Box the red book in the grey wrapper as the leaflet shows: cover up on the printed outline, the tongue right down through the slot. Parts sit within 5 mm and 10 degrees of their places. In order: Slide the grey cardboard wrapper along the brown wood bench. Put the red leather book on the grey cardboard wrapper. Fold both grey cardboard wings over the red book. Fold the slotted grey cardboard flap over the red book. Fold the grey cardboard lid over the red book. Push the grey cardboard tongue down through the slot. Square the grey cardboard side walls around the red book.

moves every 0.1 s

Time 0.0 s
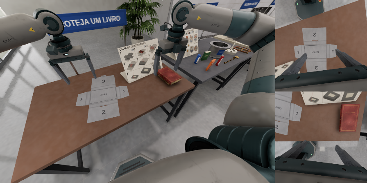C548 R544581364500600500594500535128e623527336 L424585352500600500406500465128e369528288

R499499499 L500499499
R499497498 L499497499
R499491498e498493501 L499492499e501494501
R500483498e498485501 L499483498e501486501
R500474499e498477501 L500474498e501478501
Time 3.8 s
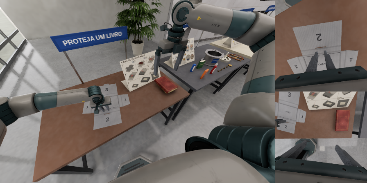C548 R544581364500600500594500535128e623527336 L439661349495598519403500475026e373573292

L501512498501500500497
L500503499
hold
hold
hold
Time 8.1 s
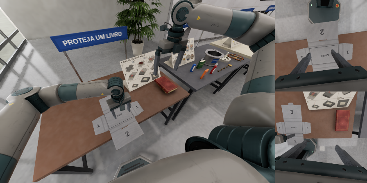C548 R543581364500600500594500535128e622527336 L476640329499600501414500450090e394574307

hold
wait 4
L499500499
hold
hold
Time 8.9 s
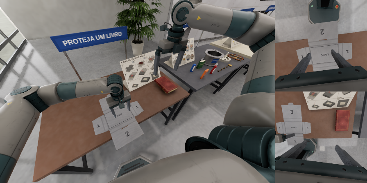C548 R544581364500600500594500535128e622527336 L475639330499600501414500450090e394573307

B500498500
B501493502
B503484504
B505475506
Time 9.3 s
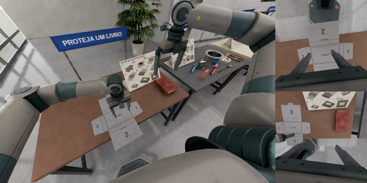C548 R544580364500600500594500535128e623527336 L476639330500600501414500450090e394573307

B507467507
B509459509
B510452511
B511446513
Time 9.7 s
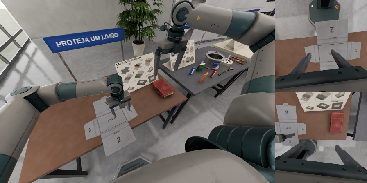C548 R544581364500600500594500535128e621527334 L476639330500600501414500450090e393573306

B512442514
B513438515
B514434515
B515432515
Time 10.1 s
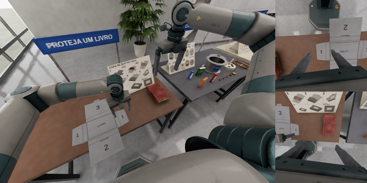C548 R544580364500600500594500535128e620527334 L476639330500600501414500450090e392573306

B515431516
B514432516
B513433516
B513437515
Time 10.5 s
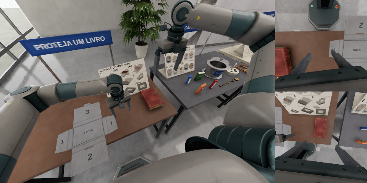C548 R543581364500600500594500535128e620527333 L475639330499600501414500450090e391573306

L499499498 B513440514
B512445513
R498499499 B510450512
B509457510
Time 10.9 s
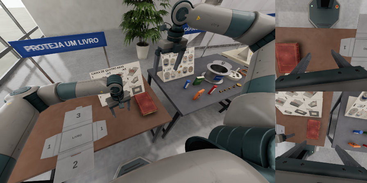C548 R543581364500600500594500535128e620526334 L475639330499600500414500450090e392573305

B507464508
B506473506
B504481504
B502490502
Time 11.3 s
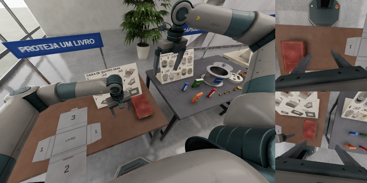C548 R543581364500600500594500535128e621526336 L475639330499600501414500450090e393573306

hold
hold
hold
hold
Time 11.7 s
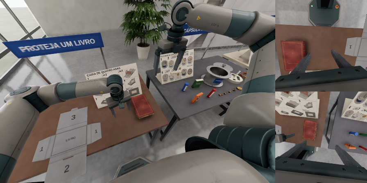C548 R543580364500600500594500535128e622526336 L475639330500600501414500450090e394573307

hold
hold
hold
hold
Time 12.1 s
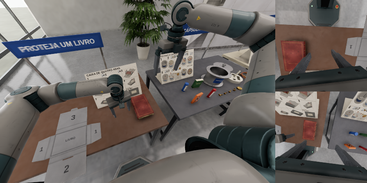C548 R543581364500600500594500535128e622527336 L475639330499600501414500450090e394573307

R494506501 L504500498500490500500
R489516504500500500494 L510502498500479500500
R482527509 L518503498500466500500
R477534512501500500496 L523504499500458500500
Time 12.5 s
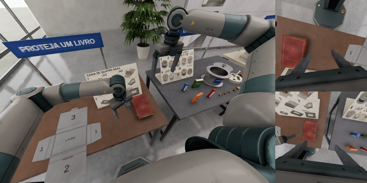C548 R540586366500600499594500535118e620528338 L479640330499600500429500430090e397575308

R473538513 L525505499501452500500
R473540513501501500497e476511519 L526505498501450500500
R473540512 L526505497501449500500
R473540512501500501496 L527505497500449500500
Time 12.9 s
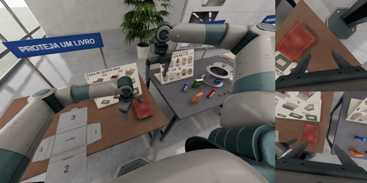C548 R531600371500600500594500534111e613531344 L488642329499600500478500403090e405580310

R473539513 L527505497500449500500e528513506
R473540513502500501496 L527505498500449500500e526503508
R472540513 L527505498501449500500
R472540513501501500496 L527505498501449500500
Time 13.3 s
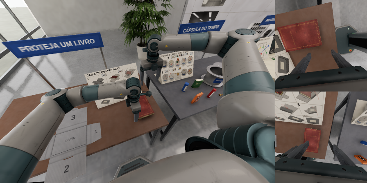C548 R524612375500600501594500534107e604537350 L496644329499600499528500404090e414583312

R472540513 L526505497500449500500
R473540513501500501496e470518515 L526505497500449500500e525504505
R473540513 L527505498500449500500e524501505
R473539513502500501497 L527505498500449500500
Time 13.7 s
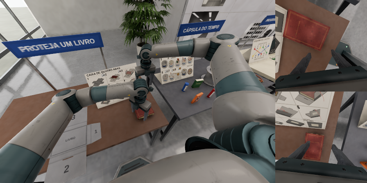C548 R514627381500600501594500534096e595542355 L506646328499600498581500441090e423585313

R473539513 L527505497500449500500
R473540513501501500496 L526505497500449500500e525512500
R472540513 L527505497500449500500e525511499
R473538513501500501500 L526505498500451500500e525510499
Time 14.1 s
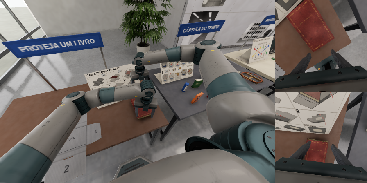C548 R505641386500600501594500533092e584550359 L515648328500600497600500496090e431589314

R477533511502500501500 L523504498500458500500e520500502
R482526508 L518503498500467500500e514495503
R489515504 L510501499501479500500
R494506502501500500497 L505500498
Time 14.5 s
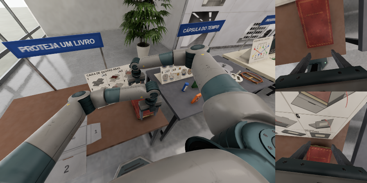C548 R499649389499600502594500533092e577555360 L520650328501600498595500532090e437589314

R498501500501500500497
hold
R500499498500500500500
L499499499
hold
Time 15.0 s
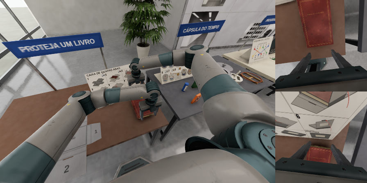C548 R499650389499600503594500533089e576556361 L521650328501600498594500533090e437589314

hold
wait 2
R499497498 L500498499
hold
hold
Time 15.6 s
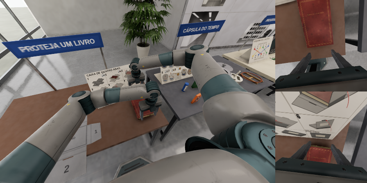C548 R499649389499600502594500533089e576556361 L521649328501600498594500533090e437589314

hold
hold
R500507497 L499507500
R501516495 L498515501
R502526493 L497525503
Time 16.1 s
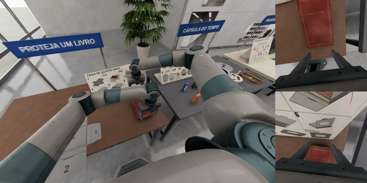C548 R499652388499600502594500533089e576557361 L521652328501600498594500533090e437590314

R502530494 L497530504
R501528495 L497529503
R501524495 L498524502
R501515494 L498515503500500500500
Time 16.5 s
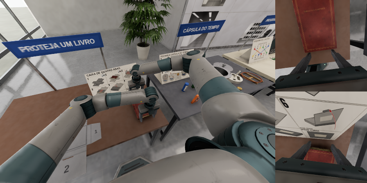C548 R500661387499600502594500533089e576562360 L520661329501600498594500533090e437594312

R502507492 L498507505
R503501491 L497502507
R503499490 L497499507
L497499506
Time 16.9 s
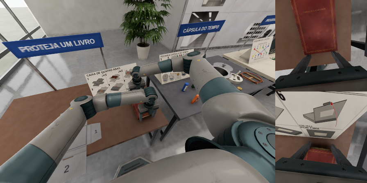C548 R500663385499600503594500533089e577563360 L520663331501600497594500533090e437595312

hold
hold
hold
R502494491 L496492507
R502486490 L495484507
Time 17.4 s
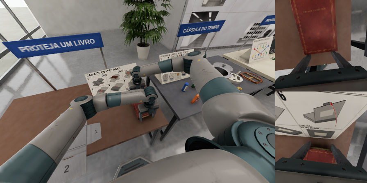C548 R501662385499600504594500533089e577563360 L520662331501600496594500533090e437595312

R499472488498501499500 L489470504502501500500
R494463485498504499500 L480461500502504500500
R485467479498509499500 L462465492502509500500
R476479474498513500500e482490504 L445476485502513500500
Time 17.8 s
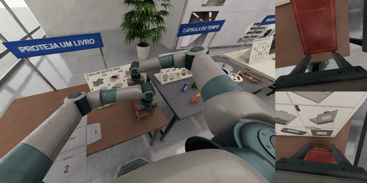C548 R497651383499600505596500527089e577558360 L513652328501600496596500527090e432590313

R470492470498516500500 L433488481502516500500
R467498467498518500500 L429495480502518500500
R467500466497518500500 L428497480502518500500
R467501464497518501500 L429497480502518500500
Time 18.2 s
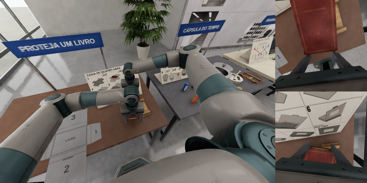C548 R488650377501600505600499507089e569556362 L492651319500600495600500507090e411588309

R466501463497518501500 L430497481502518500500
R465501462497518501500 L430497482502518500500
R464500461497517501500 L431498483502518499500
R463500460498517501500 L431497484502517499500
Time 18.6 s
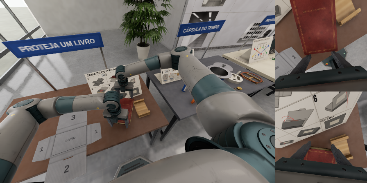C548 R477651368502600505599499485090e559558362 L469652311499600495599500485090e389586300

R463500459498517502500 L432497485502517499500
R462500458498518502500 L433497485502518499500e439481454
R462500458498518502500 L434497486503518499500
R462499457498518502500e460507495 L435497487503518499500
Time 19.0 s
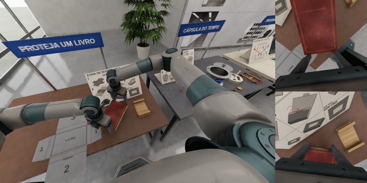C548 R467651359503600505593499464090e548560362 L446652305498600496594500465090e369580285

R461499456498517502500e459505494 L436497488502518499500
R460499456498518502500 L437497489502518499500
R459499455498518502500 L438497489502518499500
R459499455498518503500 L439497490502518498500
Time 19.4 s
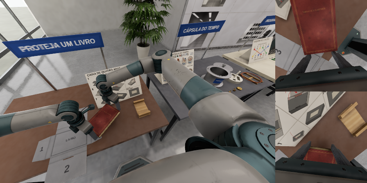C548 R456652348504600504584499446090e535562360 L424652299498600496584500446090e353575266

R458498454498518503500 L440497491502518498500
R457498454498518503500 L441497491502518499500e473479442
R457498453498518502500 L442497492502518499500
R456498453499518503500 L443497492502518499500
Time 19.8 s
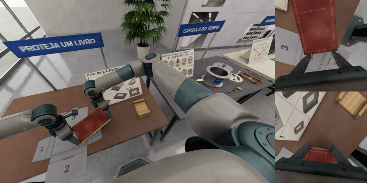C548 R444652336504600503571499429090e522564357 L403653295498600496571499429091e343568246

R455498452499518503500 L444497493502518499500
R454498452499518503500 L445497493502518499500
R453497452499518503500 L446497493502518499500
R452497452499518503500 L447497493501518499500
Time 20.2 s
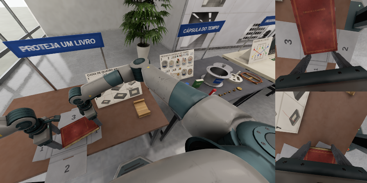C548 R431653323505600503555500416090e508567350 L383653291497600497555500416091e339564228

R451497452499519503500 L448497494501518499500
R451497452499518503500 L451497494501518499500
R457497458499516503500 L460497495501516498500e499491477
R464496465499512503500 L472497496501512498500
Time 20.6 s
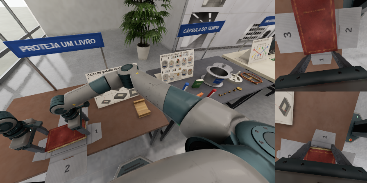C548 R418653311506600502537499407090e494570341 L365653289497600498537499407091e338561215

R475496477500508504500 L487497499501508499500
hold
hold
R492496495499500503500
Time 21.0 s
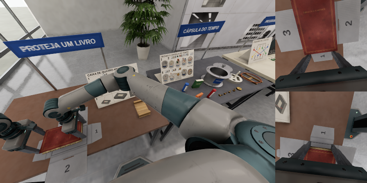C548 R415653308505600502533500405090e490570338 L360653288496600499533500405091e337559212

hold
R492496494
hold
hold
hold
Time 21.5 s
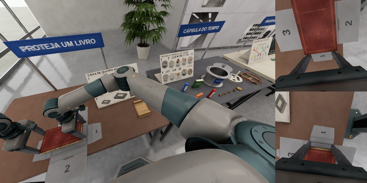C548 R415654308505600501533500406090e490570338 L360653288496600498533500406091e338559212

R493502495 L511504503
R493510495 L511512503
R494520494 L512521503
R494526494 L512527503
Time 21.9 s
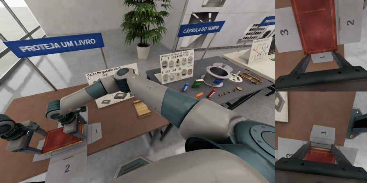C548 R415658308505600501533500406090e489572337 L360658288496600498533500406091e338561213

R494529494 L513530503
R494529495 L512530503
R494523495 L512525503
R494515495 L511517503
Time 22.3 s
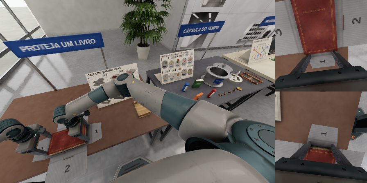C548 R415668308505600501533500406090e490579335 L361668288496600498533500406091e338565216

R499506496 L505508501
R506500498 L499501499
R516494502499501504500 L489495495501501497500
R527492507499499504500 L477492491501499496500
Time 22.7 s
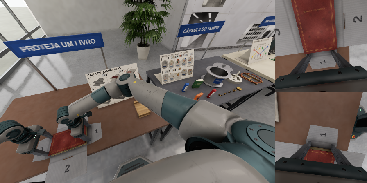C548 R418669308502600501532500405089e492580337 L359669288498600499532500405090e338565216

R541493514499493503500 L465493487501492497500
R551495518499485502460 L459495485501484498460
R556497519500479500460 L457496484501479500460
R553498518500474500460 L461497485500474500460
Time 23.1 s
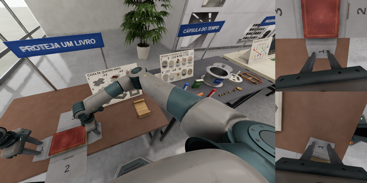C548 R433667313499600501547501412049e506577347 L345668283500600500548500412049e338563208

R537498512500462499460 L473498490500462501460e500495493
R521499506500449499460 L486499494500449500465
R507499501500439499481 L496499498500439501500
R502499500500435499500 L500499499500435501500
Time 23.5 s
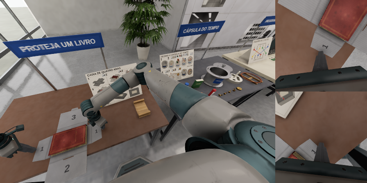C548 R440667316500600501587501452000e513573352 L340668281500600500588499452000e338562205

R501499499500433499500 L501499499500433501500
R503499500500435499500 L500498499500435500500
R511499503500446500500 L494498497500446500500
R519499505500461500500 L487499495500461500500
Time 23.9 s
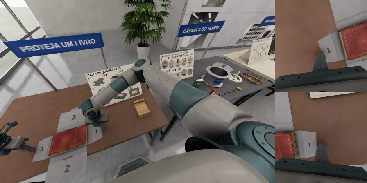C548 R441667316500600501599500513000e511569352 L340668281500600500599500513000e338562205

R519504506500478500500 L488504495500478500500
R512509504 L493508497
R505512501 L498511498
R501511500500499500500 L500510499500499501500
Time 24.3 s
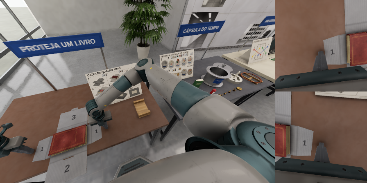C548 R445670317500600500595500532000e515569353 L336670280501600500595499532000e338563204

L501506499
hold
R502501499500500500500
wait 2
R502500500 L505500501
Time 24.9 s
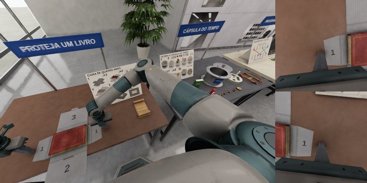C548 R445671317500600500595500532000e514570353 L336671280500600500595500533000e338563205

R502499500 L508500502e499499507
L510500503
L510500503
L509497502
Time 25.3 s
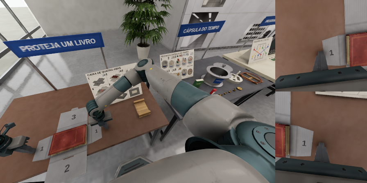C548 R445671318500600500595500532000e515570354 L338671281499600500594501533000e338562206

L507495501
hold
L503495500
L501498500
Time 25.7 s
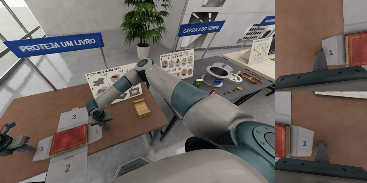C548 R445671317500600500595500532000e515570353 L339670281500600500595500532000e338562206

L499500499
L499502499
L500503499
L502502500
